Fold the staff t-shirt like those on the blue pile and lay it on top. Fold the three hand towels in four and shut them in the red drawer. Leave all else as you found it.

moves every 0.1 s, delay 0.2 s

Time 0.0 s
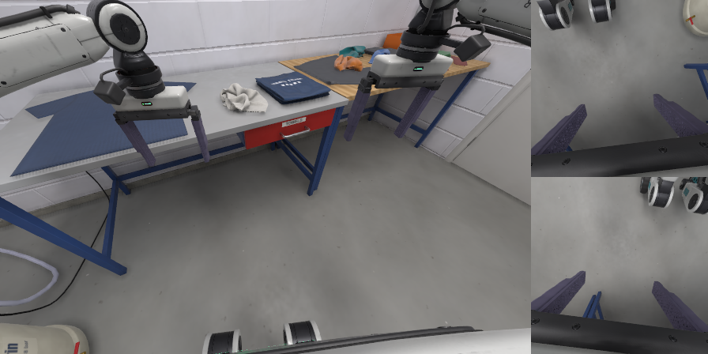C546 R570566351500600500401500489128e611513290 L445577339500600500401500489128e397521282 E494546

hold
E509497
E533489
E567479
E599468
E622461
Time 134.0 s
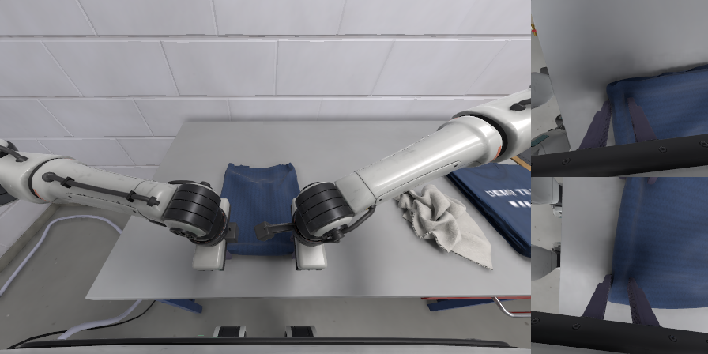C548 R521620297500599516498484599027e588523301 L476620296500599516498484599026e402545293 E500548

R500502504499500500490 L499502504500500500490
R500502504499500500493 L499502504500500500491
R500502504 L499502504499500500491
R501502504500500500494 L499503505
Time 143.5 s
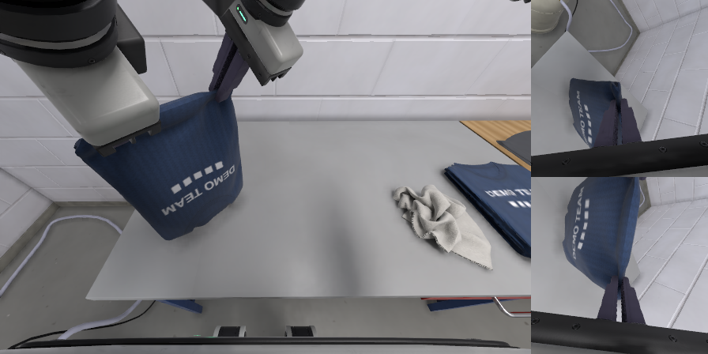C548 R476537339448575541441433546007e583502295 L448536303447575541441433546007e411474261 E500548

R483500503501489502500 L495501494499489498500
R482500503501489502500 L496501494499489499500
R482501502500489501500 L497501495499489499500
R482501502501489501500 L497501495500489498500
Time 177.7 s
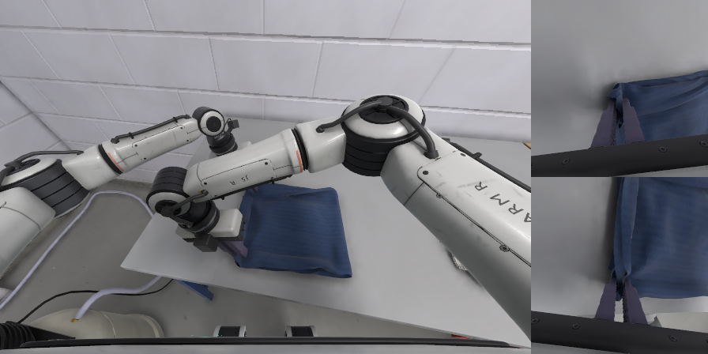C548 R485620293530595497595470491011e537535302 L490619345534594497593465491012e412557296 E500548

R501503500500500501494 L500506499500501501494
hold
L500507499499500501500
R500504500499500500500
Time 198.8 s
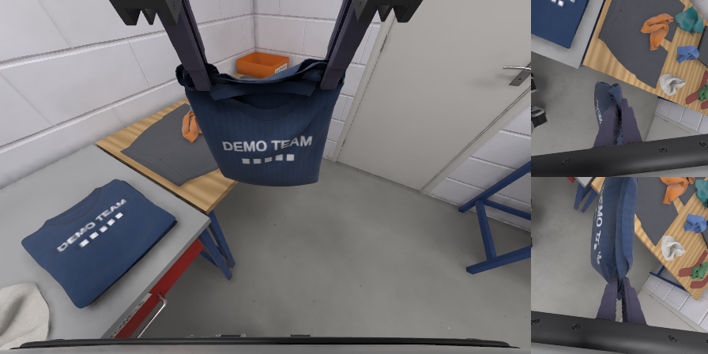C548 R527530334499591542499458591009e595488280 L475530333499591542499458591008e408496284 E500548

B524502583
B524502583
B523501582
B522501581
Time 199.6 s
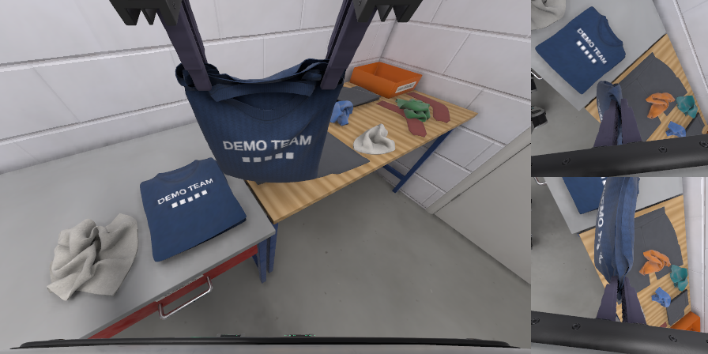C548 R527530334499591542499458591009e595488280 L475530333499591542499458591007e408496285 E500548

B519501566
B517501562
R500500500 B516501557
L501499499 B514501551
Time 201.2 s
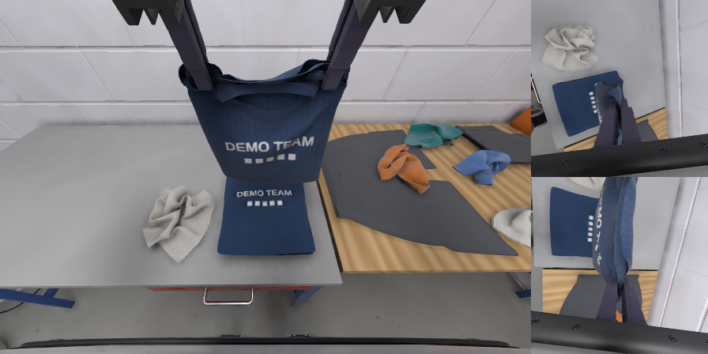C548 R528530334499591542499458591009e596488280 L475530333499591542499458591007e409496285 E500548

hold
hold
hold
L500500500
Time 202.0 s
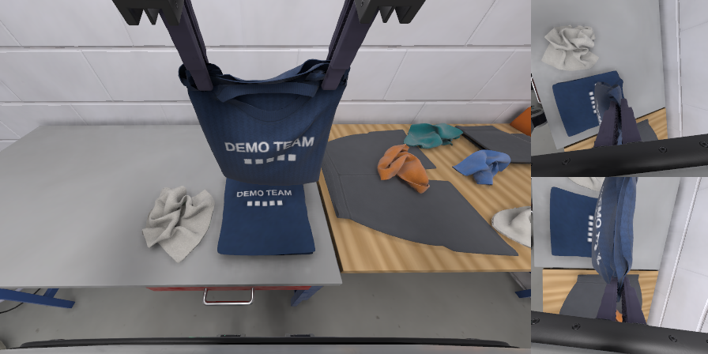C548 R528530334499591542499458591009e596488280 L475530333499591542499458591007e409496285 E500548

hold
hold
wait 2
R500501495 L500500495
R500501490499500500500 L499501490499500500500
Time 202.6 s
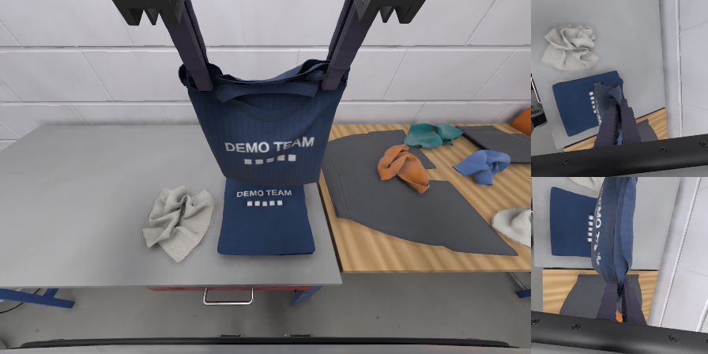C548 R528530334499591542499458591009e596488280 L475530333499591542499458591007e409496285 E500548

R500502485498499500500 L499502485498500500500e496494494
R500503482497499500500 L500503482497499500500e496490490
R500505478496500499500 L500504478497499500500e495493491
R500506476496500499500 L499505475496499500500e495497494
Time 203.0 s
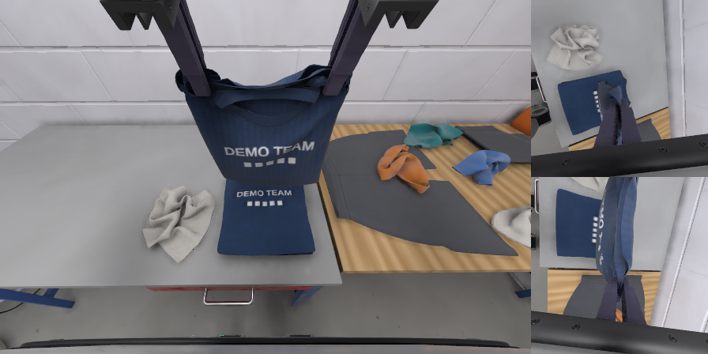C548 R528531329499592540498460592009e597488279 L475531328499592540499460592007e408495283 E500548

R500506475496499500500 L498506475496500500500e495499496
R500506475496499500500 L499507475496500500500e495500497
R500507475496500500500 L500507475496499500500e496499497
R500508476496500499500 L499507475496499500500
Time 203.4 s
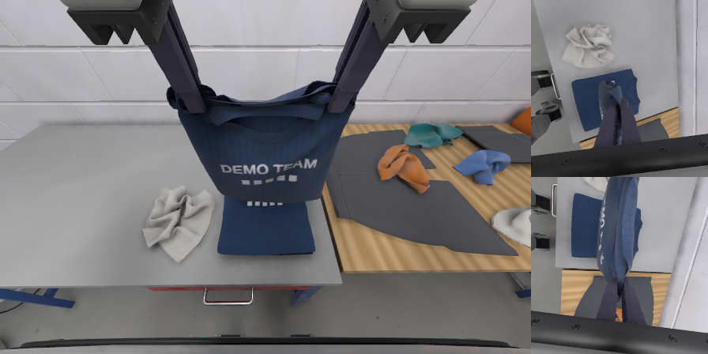C548 R528533317499594535498465594009e599488277 L475534316499594535498465594007e405493280 E500548

R500509476496499499500 L499508476496500500500
R500509476496499500500 L499509476496500500500
R500509477496499500500 L500510476496499500500
R500510477496500500500 L500510476496499500500
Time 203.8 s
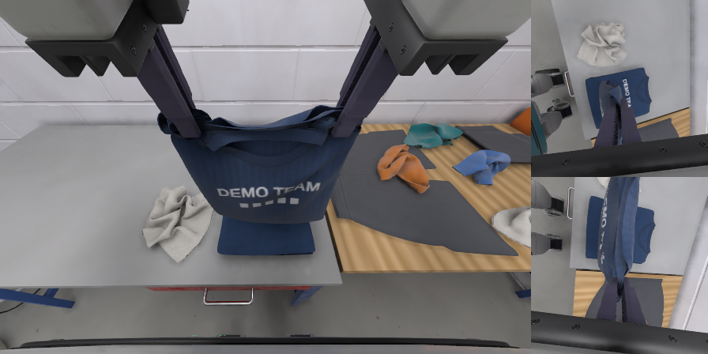C548 R528537308499595530497470595009e601488276 L475537306499595530498470595007e404492279 E500548

R499511477496500500500 L500511477496500500500
R499512477496499500500 L500512478496500500500
R500511480496499500500e502499497 L500511480496500500500e498499497
R501509484497500500500 L500509483497500500500
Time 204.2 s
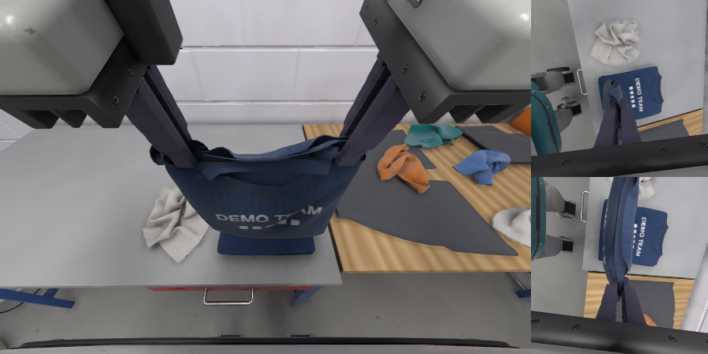C548 R528542297499597525497475597009e602488275 L475542296499597525497475597006e403493279 E500548

R500507488498500500500 L500507487498499500500
R500505492498499500500 L500505491498500500500
R500503496
L500501499499500500500
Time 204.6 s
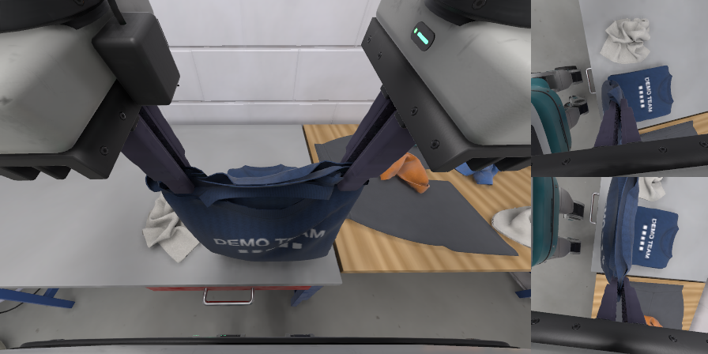C548 R528545291499598521496479598008e603488274 L475546289499598522497478598006e402493278 E500548

hold
hold
hold
hold
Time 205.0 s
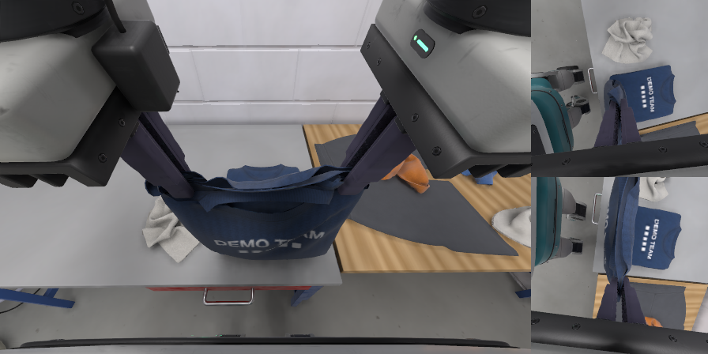C548 R528546290499598521496479598008e603488274 L475546288499598521497479598006e402493278 E500548

R500504502 L500503503
R500508505 L500508505
R500512509 L500513509
R500515511 L500516511
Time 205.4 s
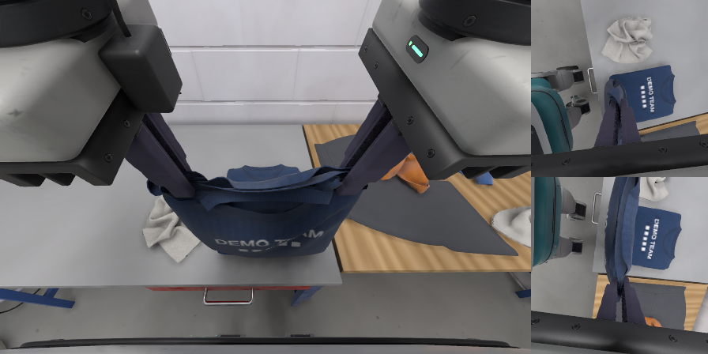C548 R528547291499598521496479598008e603488274 L475547289499598521497479598006e402493278 E500548

R500518514 L500518514
R500520516500500500500 L500519516
R499519518 L499519518
R500518519500500500500 L499518520
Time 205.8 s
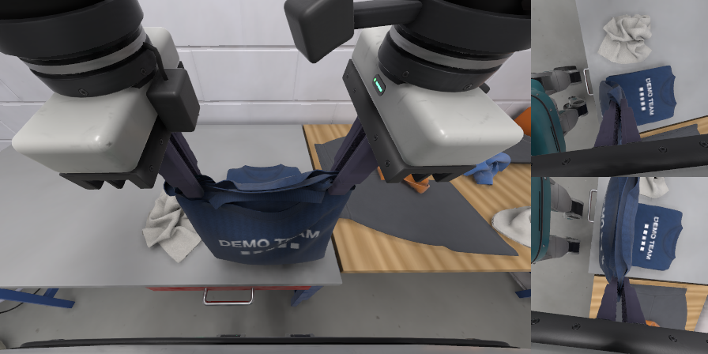C548 R528554297499598520496480598008e603492277 L475554295499598521497479598006e401497281 E500548

R500517520e498507507 L500517521e498510505
R499516521500500500500 L500516521500500500500e499509505
R499516522 L499515522e499510505
R499515523500500500500 L499515522499500500500e500511506
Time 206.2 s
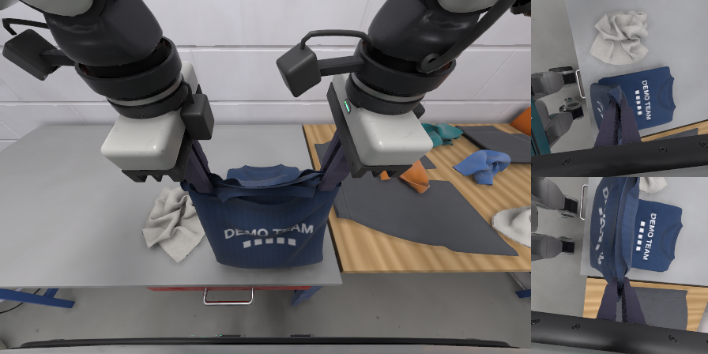C548 R527562305499598520497480598008e603496281 L475562303499598520497480598006e401502284 E500548

R500515523 L499515522e500510506
R500515522 L500516522
R499516521500500500500 L500516522
R499517521 L499516522
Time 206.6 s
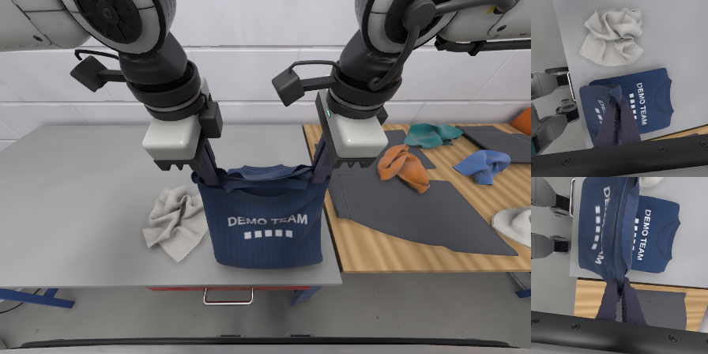C548 R527569315500598519497481598008e601500285 L474569313499598519497481598006e401507287 E500548

R499516521499500500500 L499517521500500499500
R500517521 L500517520
R499517520 L499517520499500500500
R499518520 L499517520
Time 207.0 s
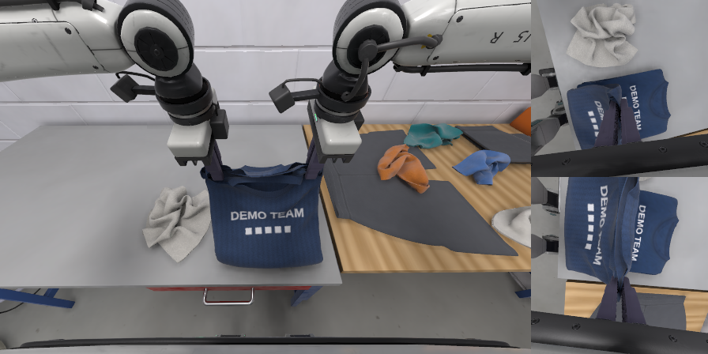C548 R527577324500598518497482598008e599505289 L474577323499598518497482598006e402512290 E500548

R500518520499499501500 L500518520
R500518520 L500518520500500500500
R499518520500500500500 L500518520e506507505
R499518519 L499518519499500500500
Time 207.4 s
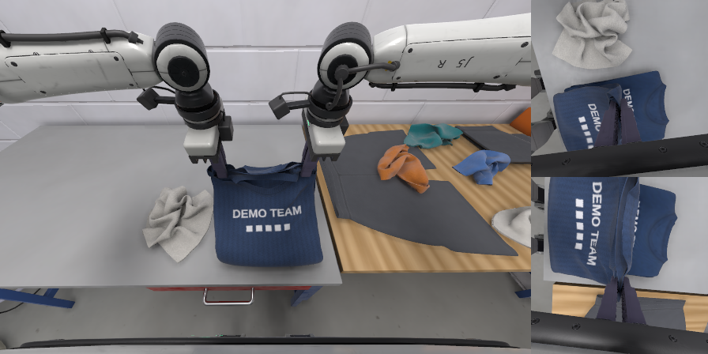C548 R526586335499599517496483599008e596511294 L474586333499599517497483599006e405518293 E500548

R499518519500500500500 L499518519
R499518519499500500500 L499518520
R500518520499500500500 L500519520
R500518520e490510507 L500519519499500500500
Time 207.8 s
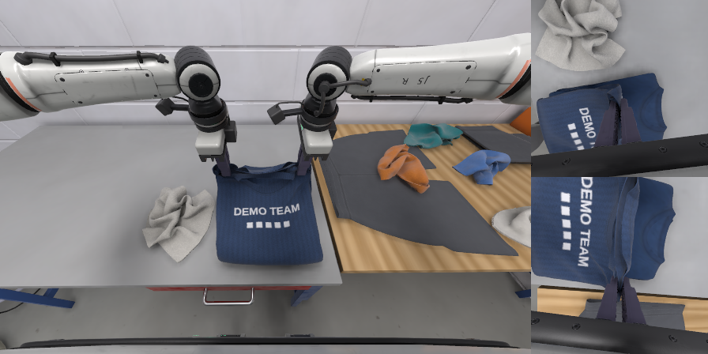C548 R526593342500599516496484599008e593515297 L473593340499599516497484599006e407521295 E500548

R500519519499500500500e490509506 L499518519
R499519519 L500518519499500499500
R499519519 L499519519
R500518519499500500500 L499519519
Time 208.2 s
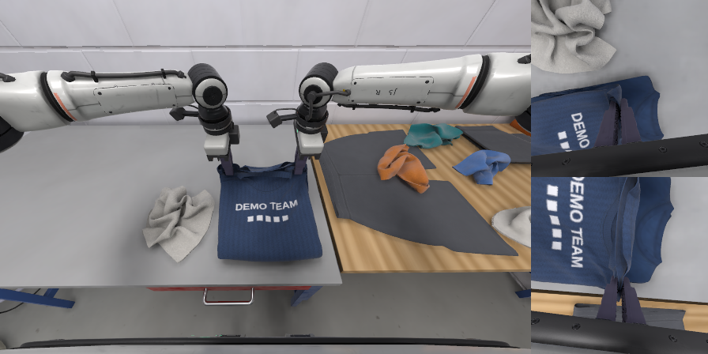C548 R526601351500599514497486599009e588520300 L473601349499599514497486599006e411526298 E500548

R500518519 L500519519500500500500
R500518518 L500518518499499500500
R500517517499500500500 L500516517499499500500
R500513515 L500513514499500500500
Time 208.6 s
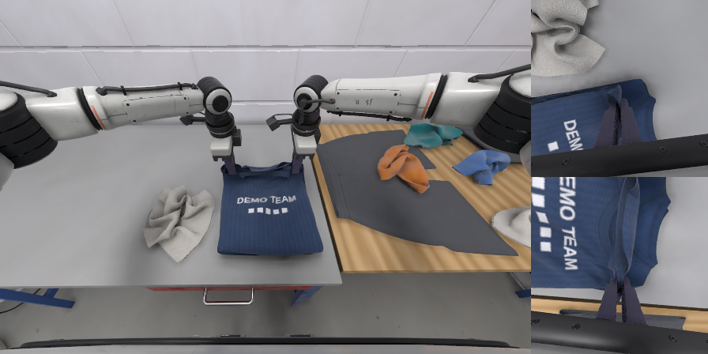C548 R525611360500599512497488599009e581527303 L473611358500599512497488599006e417533301 E500548

R499510511 L500510511
R499507507500499500500 L500507508500500500500
R500504504
L500501502
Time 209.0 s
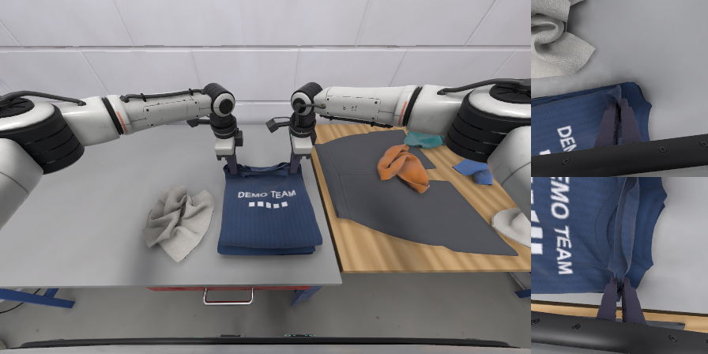C548 R525615364500599511497489599009e577531305 L473615363500599510497490599007e421536302 E500548

hold
hold
hold
hold
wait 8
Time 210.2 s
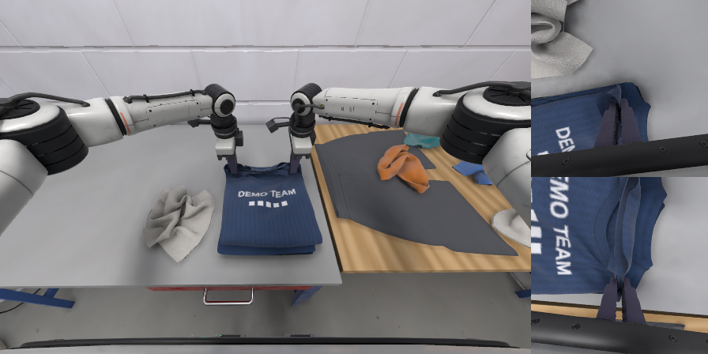C548 R525615365500599510496490599009e576532305 L473615364500599510497490599007e422537302 E500548

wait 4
R500499504499500500510 L500500503499500500508
R500498508498500500512 L500498507498500500514
R500499509498500500500 L500498509498500500500
R500500508499500500519 L500499509499500500521
R500499508 L500500508499500500500
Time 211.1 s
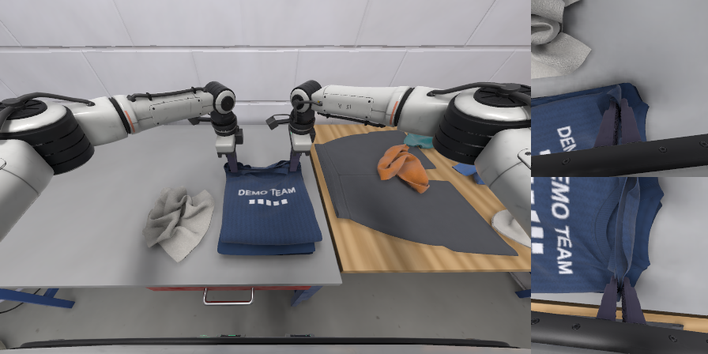C548 R525615367500600508496492600011e574533305 L473615365500600508496492600007e424537303 E500548

R500498509500500500505 L501499508499500500506
R500499509 L500498509
R500499509500500500506 L500498509501500500505
R499498509501500500500 L500498509
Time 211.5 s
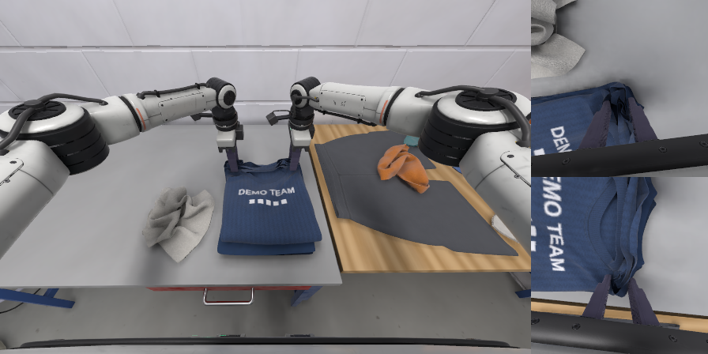C548 R525614371499600507497493600033e569534306 L473614369500600506496494600034e429538304 E500548

R500498509501500500505 L500498509501500500505
R500498509501500500500 L500498509501500500500
R500498508 L500498508
L500499505501500501500
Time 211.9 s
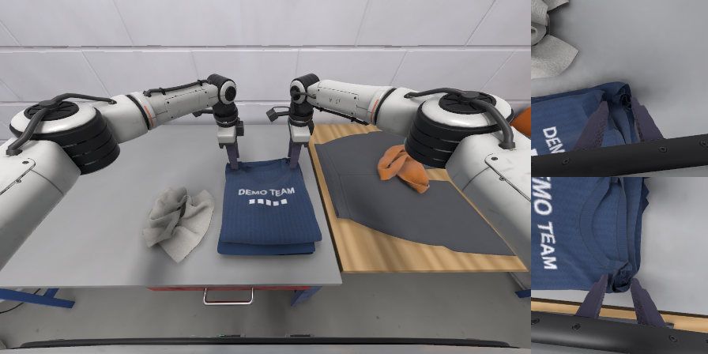C548 R525614375499600508496492600044e565535306 L472614373500600508496492600044e433538304 E500548

R500499501
L500499500
hold
L500500500
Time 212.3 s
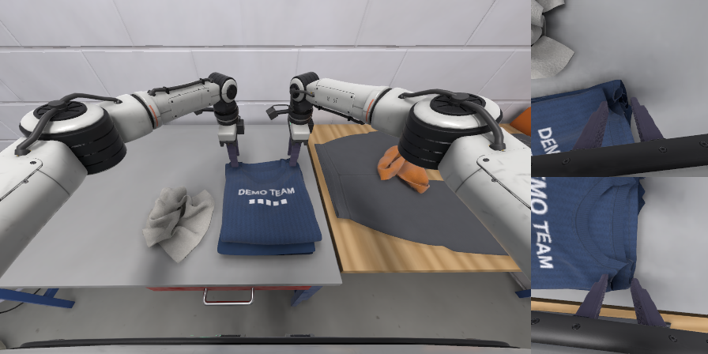C548 R525613376499600508496492600044e562536306 L472613375499600508496492600044e435538304 E500548

hold
R500499500501500500505 L500499500500500500505
R500485501502500500500 L500485500502500500500
R500468501504500500506 L500468500504500500506e485477497
R501463497503496500500 L498463498503496499500
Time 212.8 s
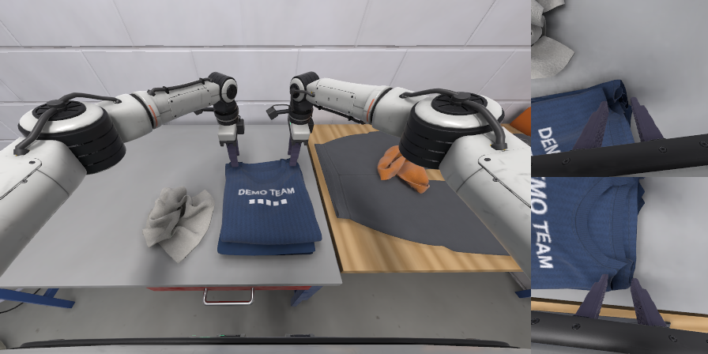C548 R525612376499600509497491600044e564534306 L472612374499600509496491600044e434537304 E500548

R503469494500491499500 L496469495500492499500
R507476492498488499500 L492475492498489499500
R511478488497487499500 L487478489497486499500
R515478484496486499500 L484479485496485499500
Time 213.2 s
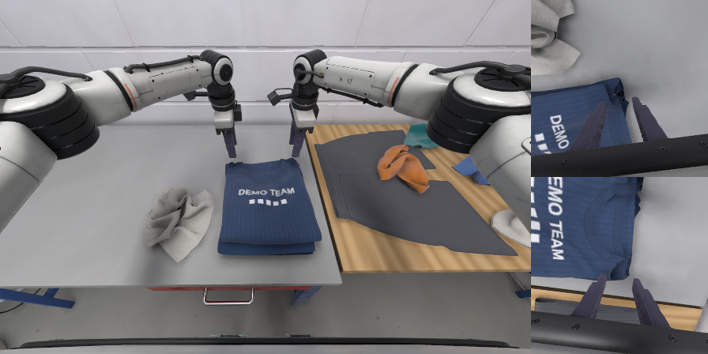C548 R526599376499599512490487599050e569527306 L472599374499599512490488599050e429530304 E500548

R518480481496486499500 L481480482496486499500
R521483479496486499500 L478483480496486499500
R522485478496486499500 L476484478496486499500e473487489
R522486478496485499500 L477486478496486499500
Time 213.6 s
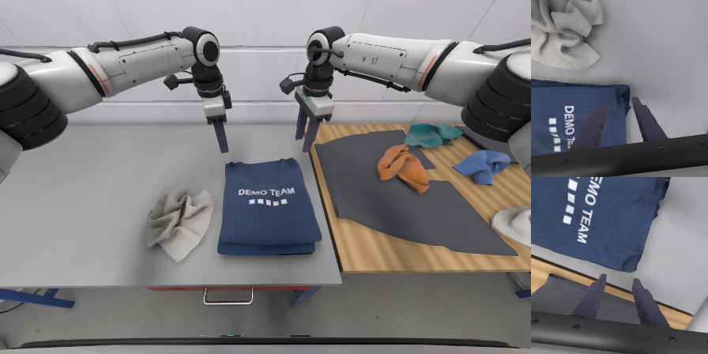C548 R532590369499600508469492595050e577522303 L465590367499600508469492595050e422525301 E500548

R523488477496485499500 L477489478496486499500
R522491478497486499500 L479492479497486499500
R521494479497486499500 L481493479497485500500
R520495480498486499500e521494488 L483494480498485500500
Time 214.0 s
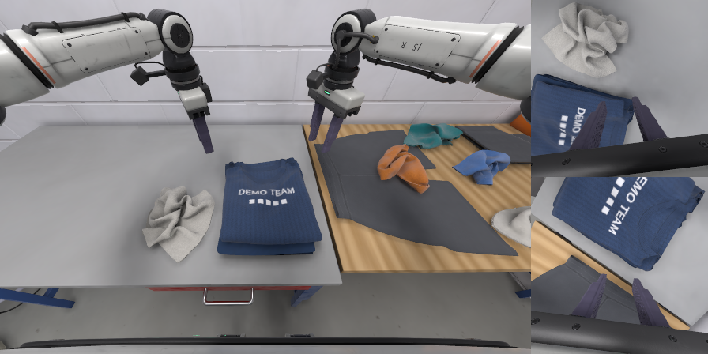C548 R543583358499600502446498584050e593518298 L453583356500600502447498585050e407520295 E500548

R519496481499486500500 L484495480499486500500
R519496480499485500500 L483496480499486500500
R519496480499485500500 L483496481499485500500
R519496480499486500500 L484496480500485500500
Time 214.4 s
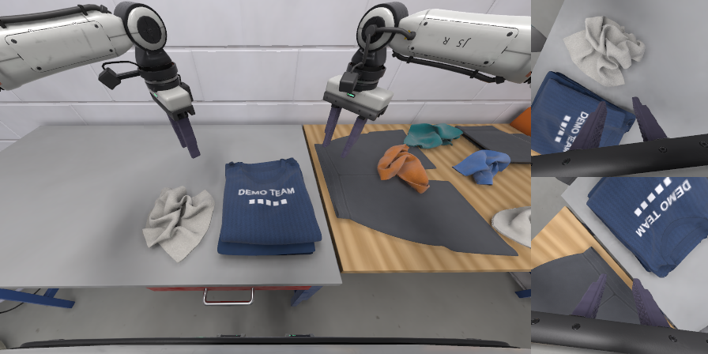C548 R552581349500600501429499571050e603516291 L446581347500600500429499571050e397519289 E500548

R520496480500486499500 L484497479500486500500
R520496479500485499500 L484497479499486500500
R520497479499485500500 L484497479499485500500
R520498479499486500500 L484497479499485500500e483497481
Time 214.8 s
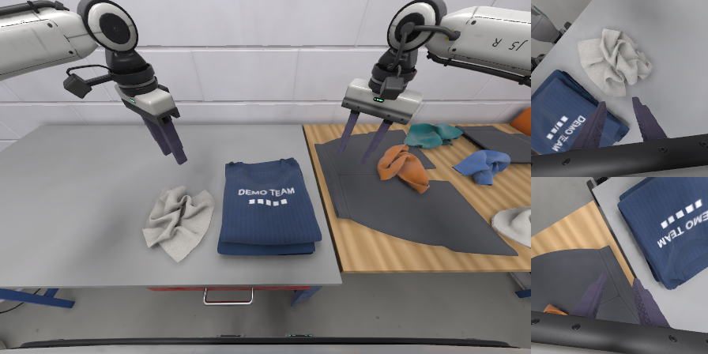C548 R560579342500600501417500555050e611517286 L440579340500600501417499555050e390519283 E500548

R520498479499486500500 L484497479499486500500
R520497478499485500500 L484497478500486500500
R521498478500485500500 L484499478500485500500
R521499478500486500500 L485499477499485500500
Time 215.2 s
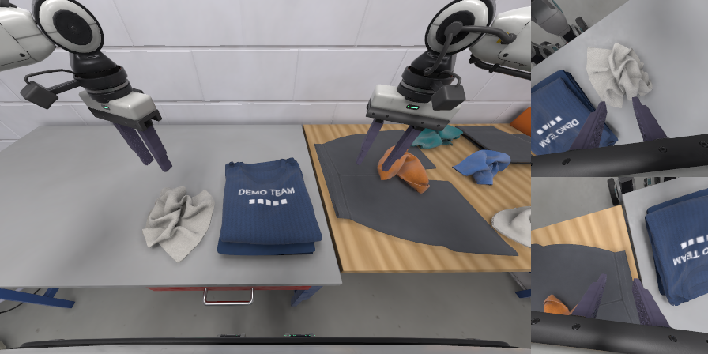C548 R570578331500600500405500532050e622519275 L432578329500600500405500533050e381519272 E500548

R521499478499486500500 L485499477499486500500
R519499480499487499500 L486499479499487500500
R516499482500489499500 L489499482499489500500
R512500486499491500500 L492500486500492500500
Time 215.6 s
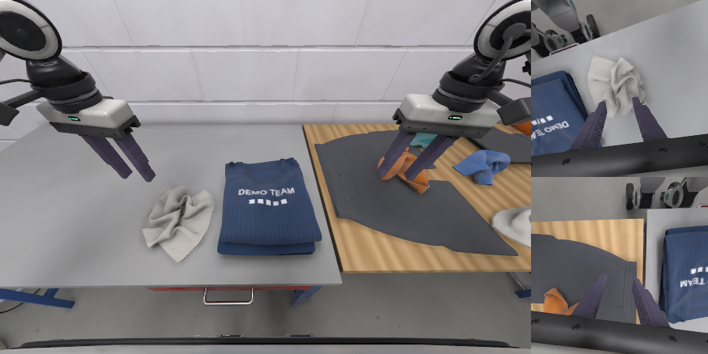C548 R578577323499600500401499513050e628521267 L426577320500600501401500513050e376520265 E500548

R509500490499494500500 L494500490500494500500
R505500495 L496500495499496500500
R502500498500499500500
L500500500
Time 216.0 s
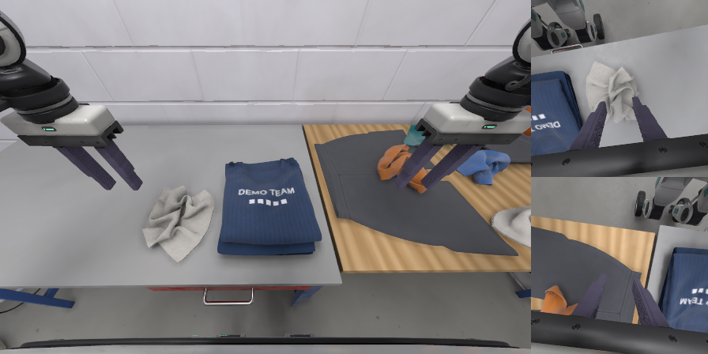C548 R584577316500600500400500499050e632524260 L422577313500600501400500499050e372522258 E500548

hold
hold
E489496
E467489
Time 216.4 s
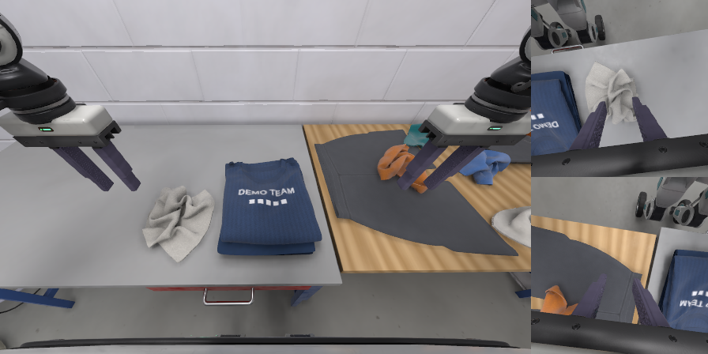C548 R584577316500600500400500498050e632524259 L422577313500600500400500498050e372522259 E500548

E436479
E405469
E378460
E358454
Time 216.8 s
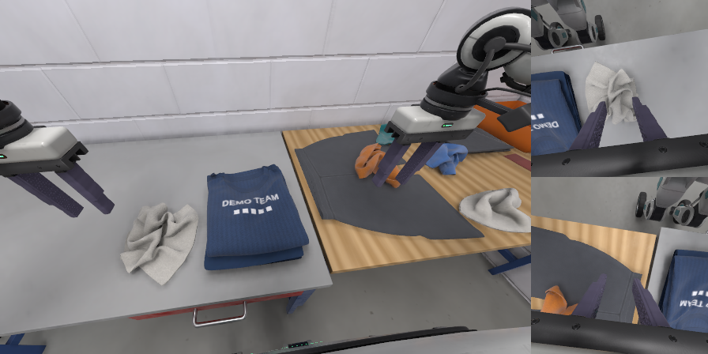C545 R569578328500600500402500481050e626525280 L409578298500600500402500481050e369523236 E490545

E347450
E347450
E356453
E375459
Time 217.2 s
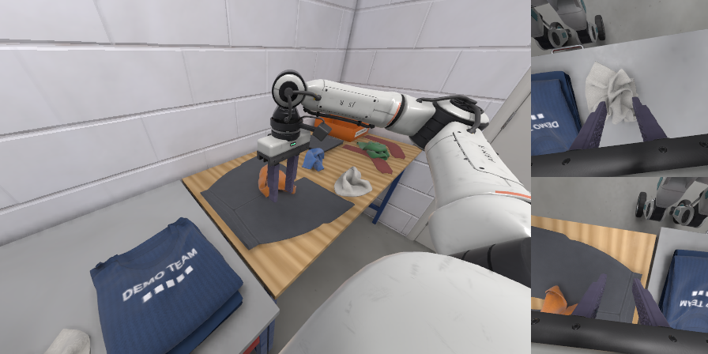C533 R502582347500600500431500428050e575529341 L388582231500600500430500428050e392527157 E455533

E402468
E435479
hold
hold
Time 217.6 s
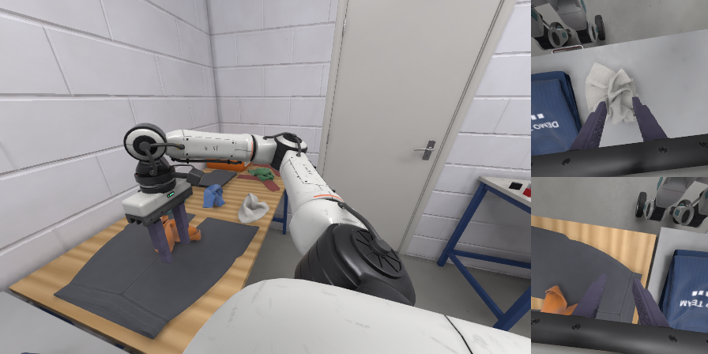C523 R442585330500600500476500403050e509532362 L404585172500600500476500403050e444531110 E425523

hold
hold
hold
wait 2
E504500
